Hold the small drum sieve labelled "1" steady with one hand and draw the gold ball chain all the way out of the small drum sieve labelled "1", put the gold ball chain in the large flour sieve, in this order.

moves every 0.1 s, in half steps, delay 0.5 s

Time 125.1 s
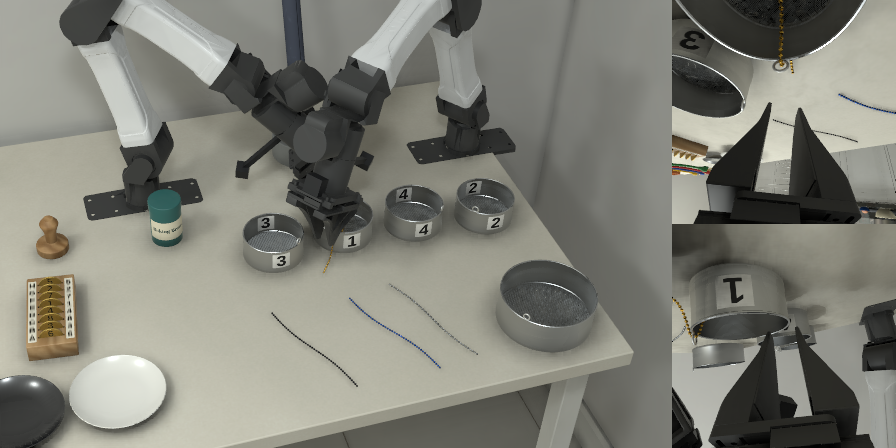C540 R515783615576565503494502600022 L511790578477592469580500440024

hold
R501502499 L499508499
L499508499500502500482
R501502499499500499500
hold
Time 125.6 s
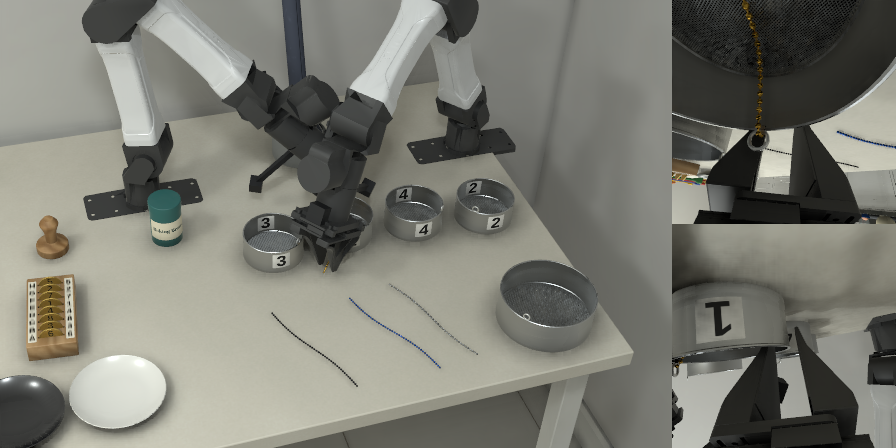C540 R520790616576564502495502600011 L512802578477592469580500440024

hold
hold
hold
L501496499
L501482499
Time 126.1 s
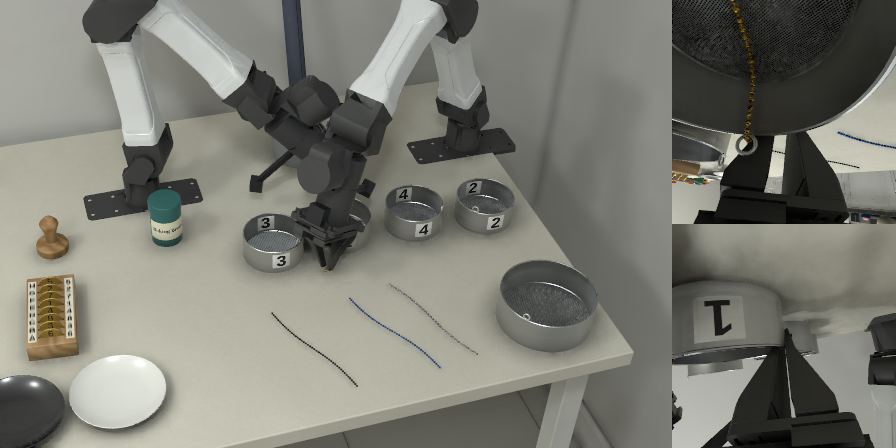C540 R520790616577564502495502600004 L512802578476592469580500440002

L503462497497500500500
L504442496
L507422496496500501500
L509408497494498503500
L511400497494498503500
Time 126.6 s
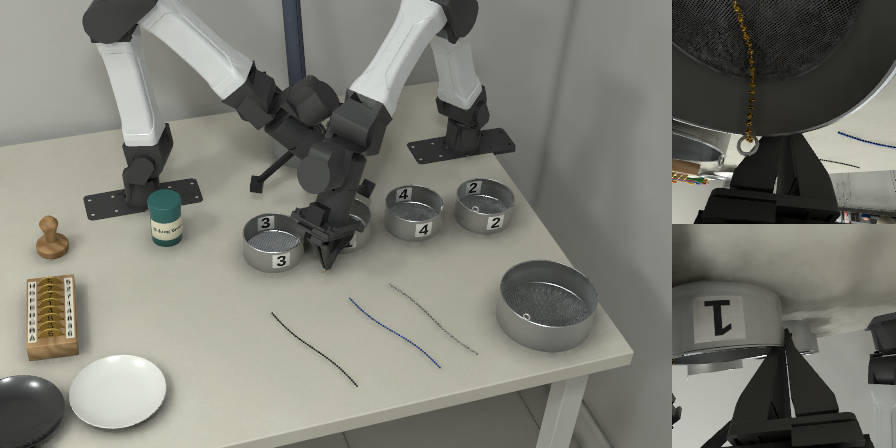C540 R520790616577564502495503600004 L512802578476592469580500440002

L511398497494498503500
L514400500494496503500
L514400503494496503500
L514400506493496504500
L514400506493496504500
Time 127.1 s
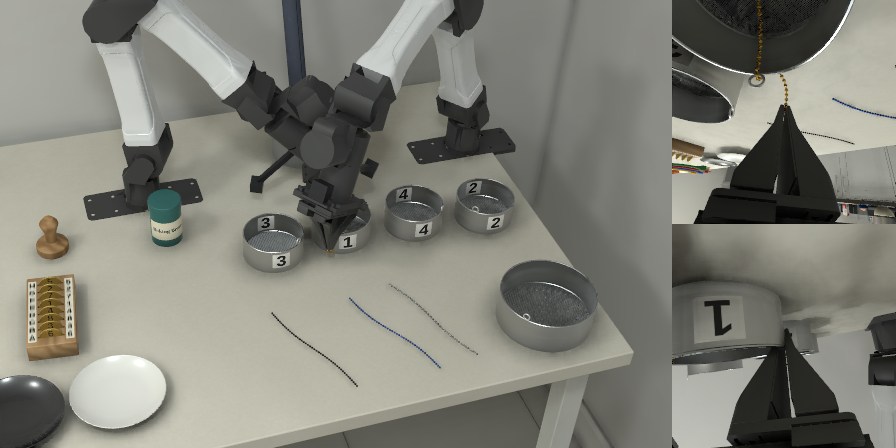C540 R520790616577564502495503600004 L513788577476591467580500440002

L515400504493494504500
L515400504493494504500
L514406506494494506500
L513416507494494506500
L510436504
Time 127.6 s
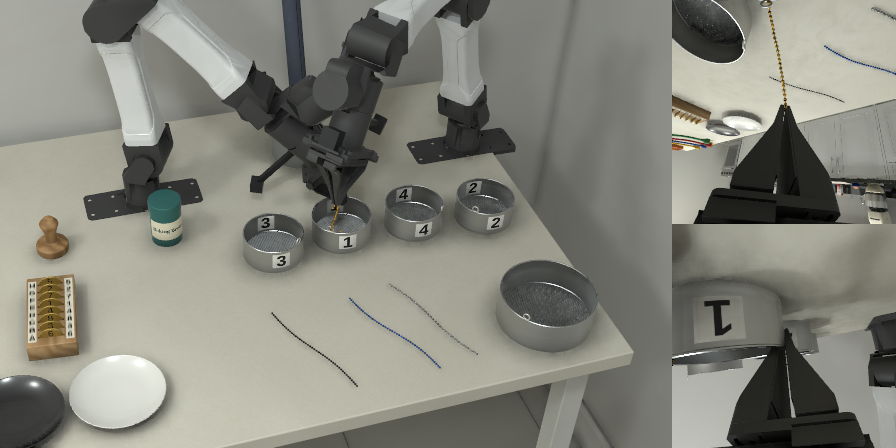C540 R520790616577564502495503600004 L515765577473589462581499442002

L507452504497496500500
L506474503499498501500
hold
L501498501
hold
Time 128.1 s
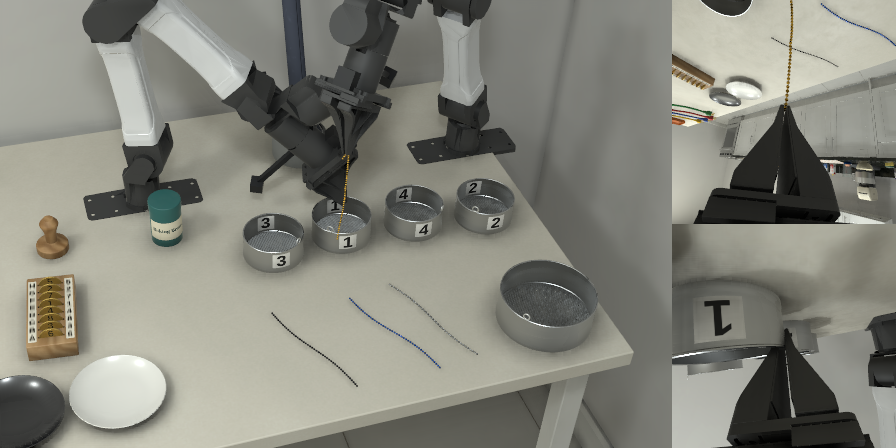C540 R520790616577564502495503600004 L518743578471585456583500445002

hold
R499502499500500500519 L503500500500498500500
L514500497500496500500
R499502501 L530500493501492499500
L550498485500488500500
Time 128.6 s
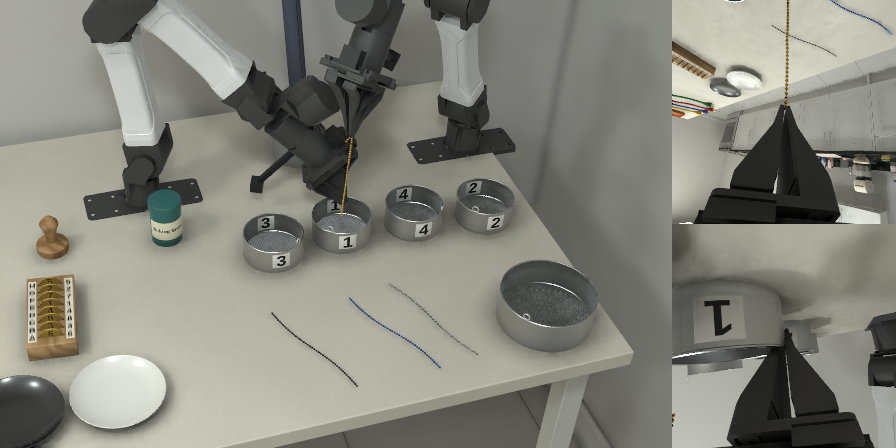C540 R520790616577564502495503600004 L519737578470584454584500446002

R500498500 L565496481500486500500
R497480500500502503500 L587496474499482499500
R492458500500502508500 L602496470499478499500
R472430500501506516500 L615496469497474500500
R446414502503510523500 L621496466496474501500
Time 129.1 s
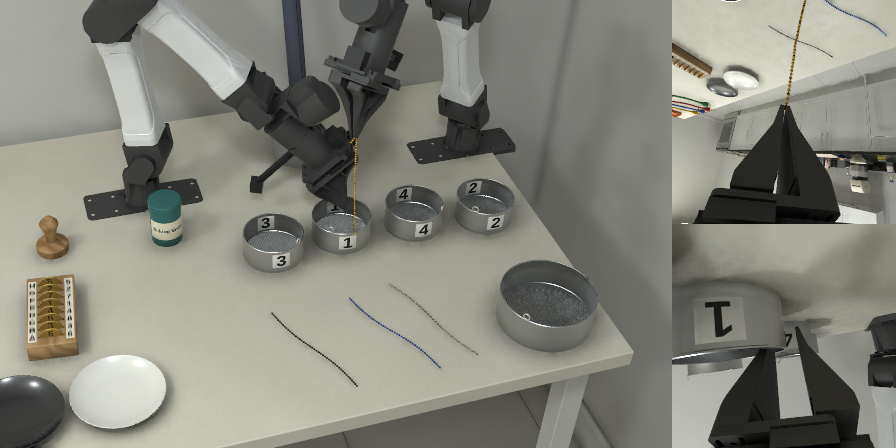C540 R520790616577564502495503600023 L521737577472584454585500448002

R418416505502512528500 L625498465496474501500
R404430504502512528500 L625498465496474501500
R411448503502512525500 L624498466494474500500
R429462502500510520500 L622498465493474501500
R459478501500506511500 L616498465493476501500
